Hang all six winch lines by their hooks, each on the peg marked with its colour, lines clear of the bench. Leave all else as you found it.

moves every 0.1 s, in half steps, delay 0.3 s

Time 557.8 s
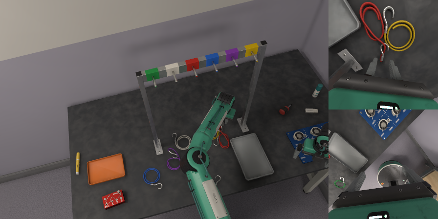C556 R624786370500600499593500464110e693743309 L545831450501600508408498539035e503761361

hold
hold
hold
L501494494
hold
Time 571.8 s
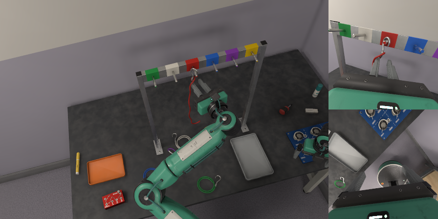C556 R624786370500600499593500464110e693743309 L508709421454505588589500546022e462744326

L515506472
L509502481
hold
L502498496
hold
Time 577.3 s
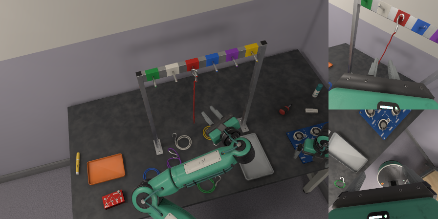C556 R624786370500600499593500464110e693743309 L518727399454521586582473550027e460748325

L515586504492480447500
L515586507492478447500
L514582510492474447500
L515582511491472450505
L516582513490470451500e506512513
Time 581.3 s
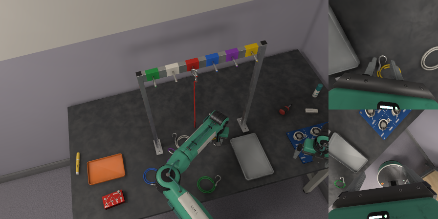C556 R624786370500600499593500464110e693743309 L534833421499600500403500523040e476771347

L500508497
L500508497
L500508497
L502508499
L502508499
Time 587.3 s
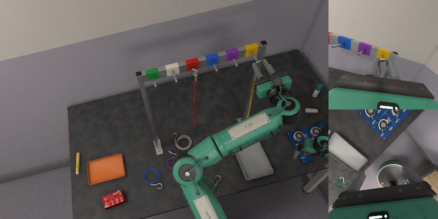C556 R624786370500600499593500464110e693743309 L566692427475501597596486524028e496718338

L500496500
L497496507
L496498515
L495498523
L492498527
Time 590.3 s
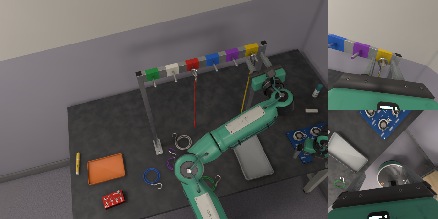C556 R624786370500600499593500464110e693743309 L563694435475501597596486524044e498721340

L454550442492494447496
L443560454491492443500
L441564461493490441497
L440566464493486441500
L440566467491484443497
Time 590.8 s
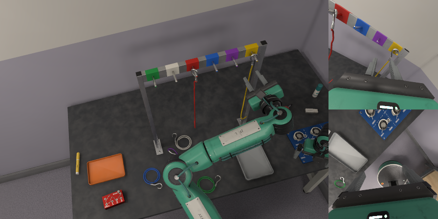C556 R624786370500600499593500464110e693743309 L557702419475513596586458528037e489723337

L439566470491482443500e451548486
L439566472491480443500e451548483
L440568474491478445500e454550484
L439568477490476448495e456552482
L441568478492474447500e458552478
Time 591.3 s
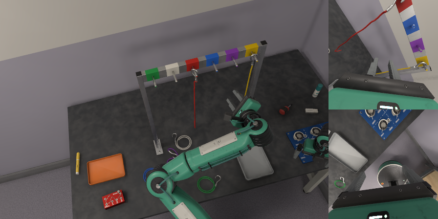C556 R624786370500600499593500464110e693743309 L541721410475533591548423542031e474737334

L440570481490472448497e458552476
L441568483491470450500e461548473
L444568483491470453497
L442570484491468453500
L442570487491464453497
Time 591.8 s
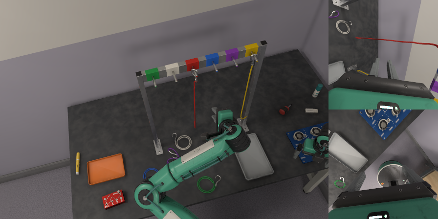C556 R624786370500600499593500464110e693743309 L524740406476553581495416554023e462751328

L445572488490462455500
L446572489489462456497
L447572491490460458500
L447572494489458461500
L448574495488458462500
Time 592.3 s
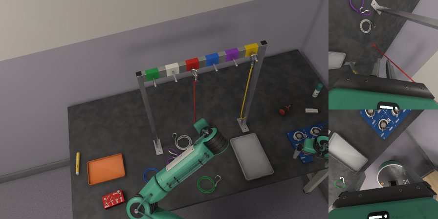C556 R624786370500600499593500464110e693743309 L508760403478569569444433550014e452764320

L449574497489456464500
L452574498490454465500
L453574499488452466500
L455576502487452468500
L456578504486452470500
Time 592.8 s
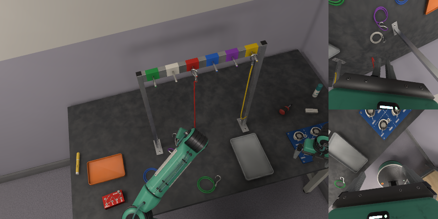C556 R624786370500600499593500464110e693743309 L494780402482583553410465525014e447773311

L459578507487450475500
L461578508487448475500
L464578511487448478500
L468578513486448480500
L474580516484448482500
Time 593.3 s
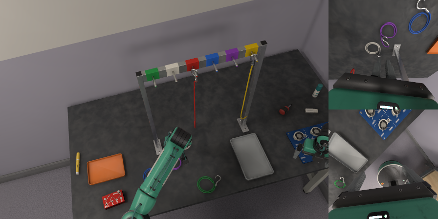C556 R624786370500600499593500464110e693743309 L482802404486593534402492482014e445777307

L479578515486448483500
L485568513487454489500
L490558510490462493500
L496542505494478495500e509492520
L498528501
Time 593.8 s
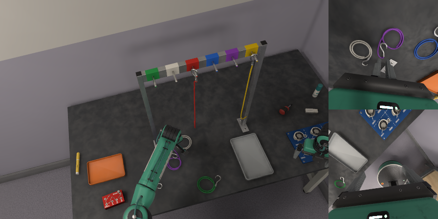C556 R624786370500600499593500464110e693743309 L474824409492599515421503438014e447776311

L500512500
hold
hold
hold
hold
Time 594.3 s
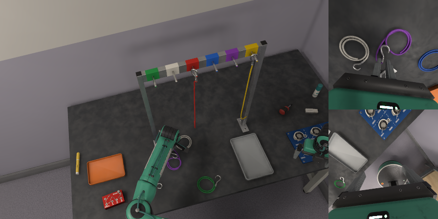C556 R624786370500600499593500464110e693742309 L473833410493599509430502428014e449775315

hold
L500494497
hold
hold
hold
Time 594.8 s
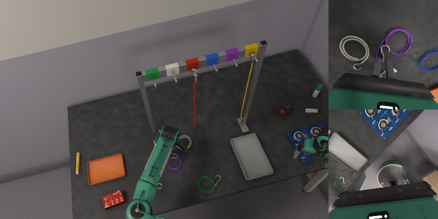C556 R624786370500600499593500464110e693742309 L473833410493599510430502428014e448775315

L500500500
L500504500
L499506498
L499508498
L499508498
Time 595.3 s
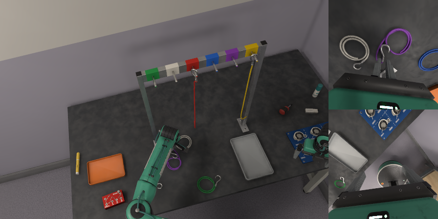C556 R624786370500600499593500464110e693742309 L473833411493599510430502428014e448775315

L500508497
L502508496
L500508497
L500508497
L502508499
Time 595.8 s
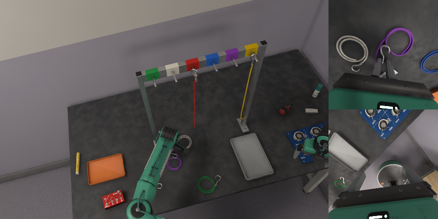C556 R624786370500600499593500464110e693742309 L473836411493599510430502428014e449776315

L502508499
L500496497
hold
hold
hold
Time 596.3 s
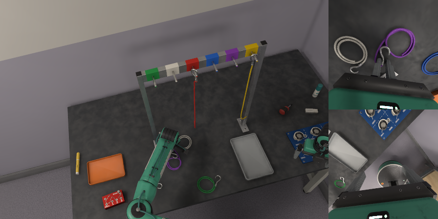C556 R624786370500600500593500464110e693742309 L473838411493599510430502428014e449776315

hold
L502498499
L502498499500500500486
hold
hold
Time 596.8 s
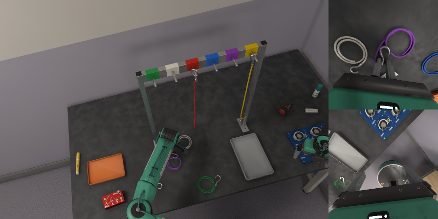C556 R624786370500600499593500464110e693742309 L473837410493599510430502428014e449776315

L500496497
hold
hold
L500484497
L500468497501502502500
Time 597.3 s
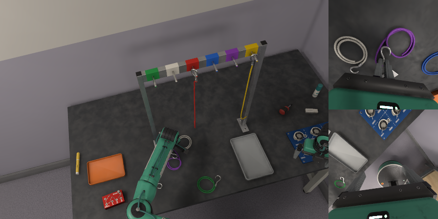C556 R624786370500600499593500464110e693742309 L473838411493599510430502428007e449776315

L502448496505514504500
L505434494507528507500
L506422491511542512500
L507418490513550515500
L511416487513554518500
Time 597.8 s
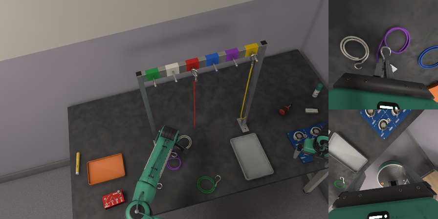C556 R624786370500600499593500464110e693742309 L473830410492599513425502434007e448776314

L512416486512554521500
L517416486511552522500
L520418486510552525500
L521418485509552526500
L524420485508550529500
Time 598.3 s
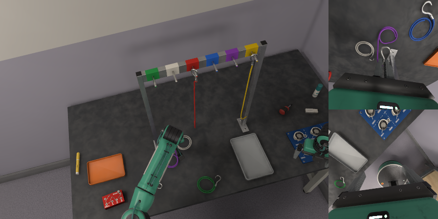C556 R624786370500600499593500464110e693742309 L475808407486595529403494475007e445776308

L528420488509548530500
L531420488508548531500
L534420488506548533500
L536422489507546534500
L537422491505546535500
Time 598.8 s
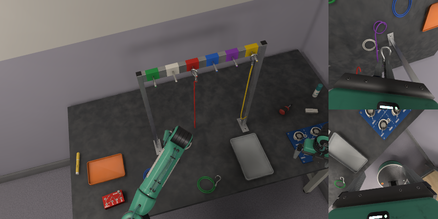C556 R624786370500600499593500464110e693742309 L481787404480587545407468519007e445775307

L541424493507544537500
L545424495505542538500
L545426495505542541500e519472531
L548426498503540542500e518466529
L549426500504538544500e522468534
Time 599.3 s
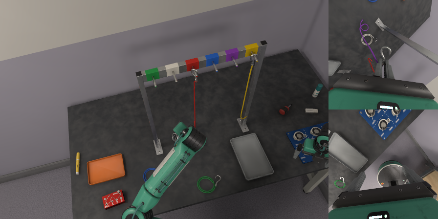C556 R624786370500600499593500464110e693742309 L491767402475576560438440551007e447772312

L552430500504538544500e525470536
L554432503504536547500e528466536
L555432505504534547500e530462535
L558432506503532549500
L557434508501530550500
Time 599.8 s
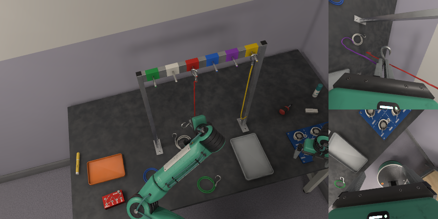C556 R624786370500600499593500464110e693742309 L504748402471564572488423563007e453764321

L559436510501528550500
L561438513501526550500
L562438515501526553500
L562440518501524553500e543454526
L560440519501522553500e544450520
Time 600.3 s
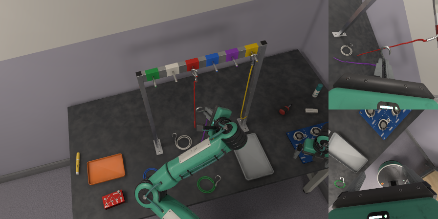C556 R624786370500600499593500464110e693742309 L520731405467548581541430558007e462753330

L561442520501520556500
L562442525501518556500
L557442528499516554500
L552446529500514552500
L541452527501512546500
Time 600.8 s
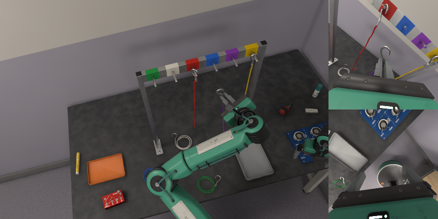C556 R624786370500600499593500464110e693742309 L536716411465531588580462546007e474741337

L529458526501508536500
L515468521501504522500
L508476514501502509500
L505486507
hold
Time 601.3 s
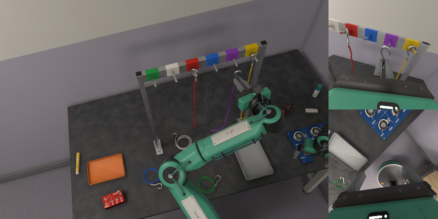C556 R624786370500600499593500464110e693742309 L547703420464517592593498537007e485731341

L500498497
hold
hold
hold
L502498496
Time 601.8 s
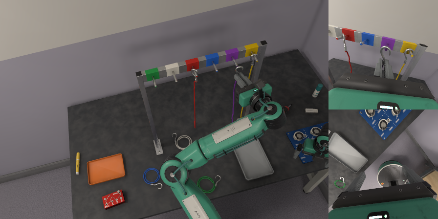C556 R624786370500600499593500464110e693742309 L547701421464516592593499536007e486730341

L504500495
hold
hold
hold
hold
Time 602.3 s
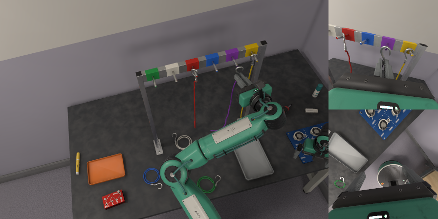C556 R624786370500600499593500464110e693742309 L547702421464516592593499536007e486730341

hold
hold
hold
hold
hold
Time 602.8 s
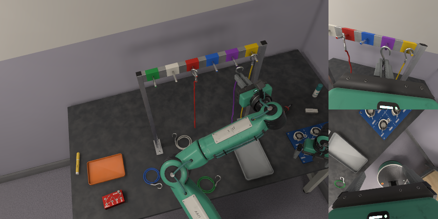C556 R624786370500600499593500464110e693742309 L547702421464516592593499536007e486730341

hold
hold
hold
hold
hold
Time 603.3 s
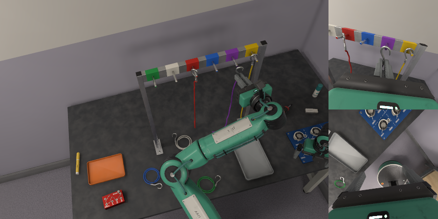C556 R624786370500600499593500464110e693742309 L547702421464516592593499536007e486730341

hold
hold
hold
hold
hold
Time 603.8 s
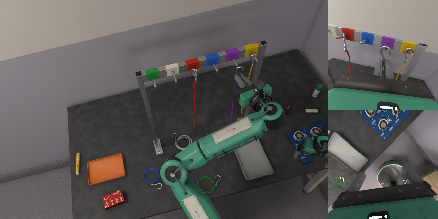C556 R624786370500600499593500464110e693742309 L547702421464516592593499536007e486730341

hold
hold
hold
hold
hold
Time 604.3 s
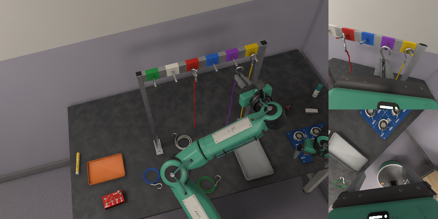C556 R624786370500600499593500464110e693742309 L547702421464516592593499536007e486730341

hold
hold
hold
hold
hold
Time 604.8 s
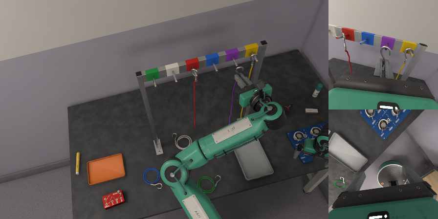C556 R624786370500600499593500464110e693742309 L547702421464516592593499536007e486730341

hold
hold
hold
hold
hold
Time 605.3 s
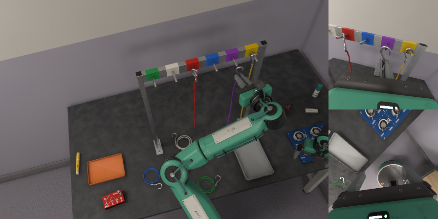C556 R624786370500600499593500464110e693742309 L547702421464516592593499536007e486730341

L498498501
L497498507
L494498516
L494496526e505500504
L493496532e507498503
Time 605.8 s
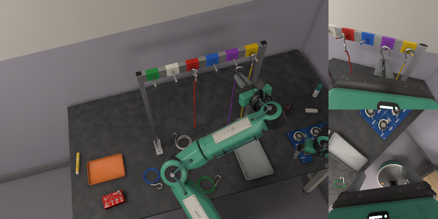C556 R624786370500600499593500464110e693742309 L547702422464516592593499536007e486730341

L493496532
L494500526
L494504519
L497504510
L500504503500500500523
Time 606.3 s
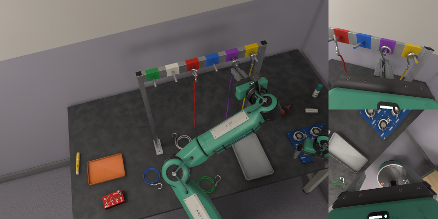C556 R624786370500600499593500464110e693742309 L545702430464516592593499537007e487730342

hold
hold
hold
hold
hold
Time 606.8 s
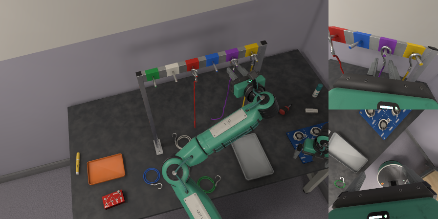C556 R624786370500600499593500464110e693742309 L544703433464516592593499536030e487732343

hold
hold
hold
hold
hold
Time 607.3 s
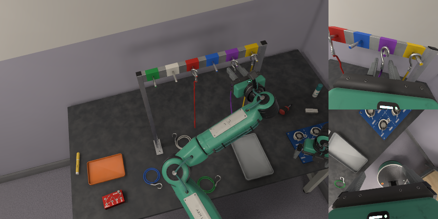C556 R624786370500600499593500464110e693742309 L544703433464516592593499536030e487732343

hold
hold
hold
hold
hold
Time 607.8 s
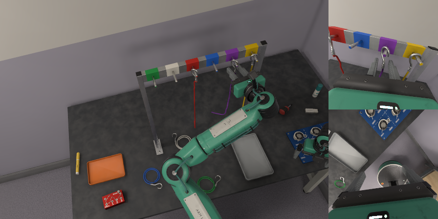C556 R624786370500600499593500464110e693742309 L544703433464516592593499536030e487732343

hold
hold
hold
hold
hold
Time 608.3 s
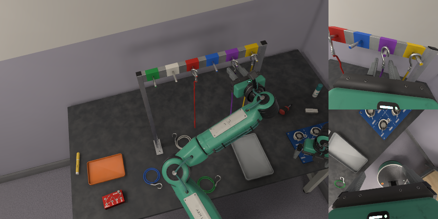C556 R624786370500600499593500464110e693742309 L544703433464516592593499536030e487732343

hold
hold
hold
hold
hold
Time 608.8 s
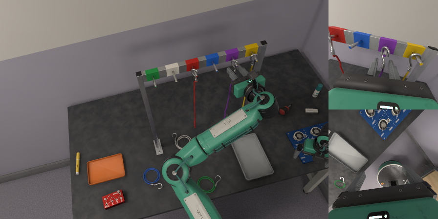C556 R624786370500600499593500464110e693742309 L544703433464516592593499536030e487732343

hold
hold
hold
hold
hold
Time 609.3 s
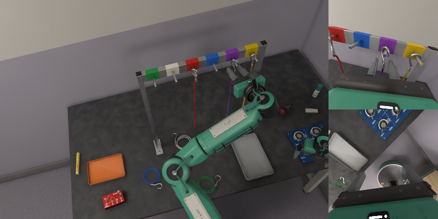C556 R624786370500600499593500464110e693742309 L544703433464516592593499536030e487732343

hold
hold
hold
hold
hold
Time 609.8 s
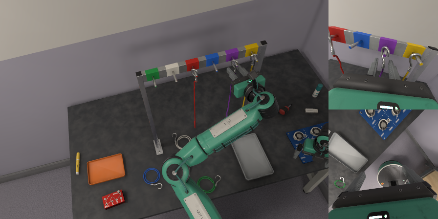C556 R624786370500600499593500464110e693742309 L544703433464516592593499536030e487732343

hold
hold
hold
hold
hold
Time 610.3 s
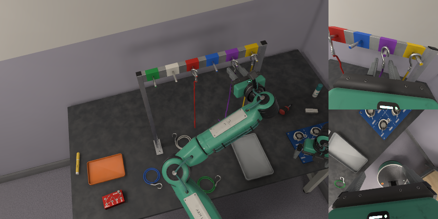C556 R624786370500600499593500464110e693742309 L544703433464516592593499536030e487732343

hold
hold
hold
hold
hold
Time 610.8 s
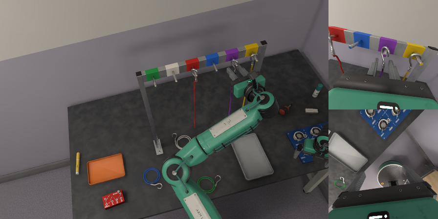C556 R624786370500600499593500464110e693742309 L544703433464516592593499536030e487732343

hold
hold
hold
hold
hold
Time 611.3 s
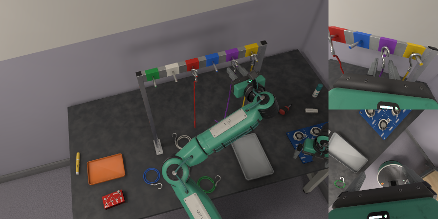C556 R624786370500600499593500464110e693742309 L544703433464516592593499536030e487732343

hold
hold
hold
hold
hold
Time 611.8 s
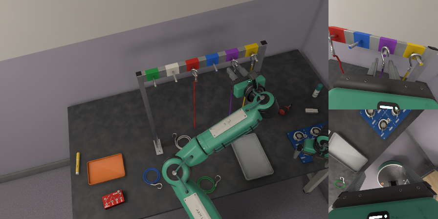C556 R624786370500600499593500464110e693742309 L544703433464516592593499536030e487732343

hold
hold
hold
hold
hold
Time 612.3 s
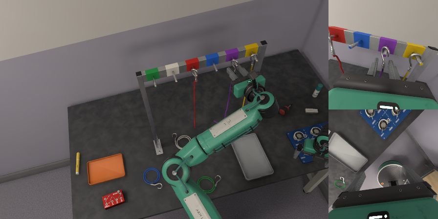C556 R624786370500600499593500464110e693742309 L544703433464516592593499536030e487732343

hold
hold
hold
hold
hold
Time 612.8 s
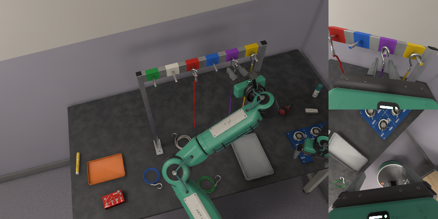C556 R624786370500600499593500464110e693742309 L544703433464516592593499536030e487732343

hold
hold
hold
hold
hold
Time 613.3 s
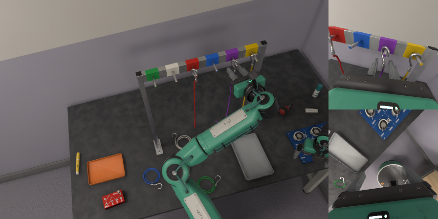C556 R624786370500600499593500464110e693742309 L544703433464516592593499536030e487732343

L504498482
L508500463
L505510435494500499500
L496528415488500496503
L471558418478502496500
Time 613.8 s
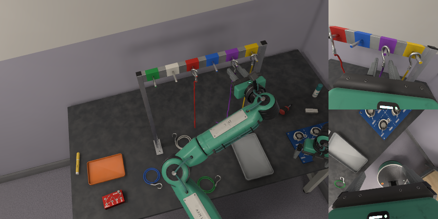C556 R624786370500600499593500464110e693742309 L545704431464516592593499536030e487732342

L447588435469502495500e440538474
L430604454465500493500e432550470
L429610465464500491500e438556471
L430610474464502491500
L430608481465502493503
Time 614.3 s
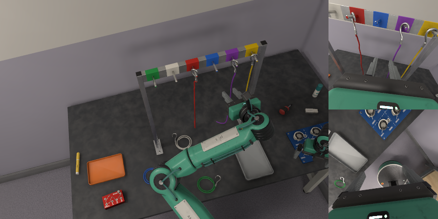C556 R624786370500600499593500464110e693742309 L537719413466533588594503535033e477737337

L429608489465504493500
L430610495464504491500
L432610501465504493500
L433610509465504493503
L434608515467504492500
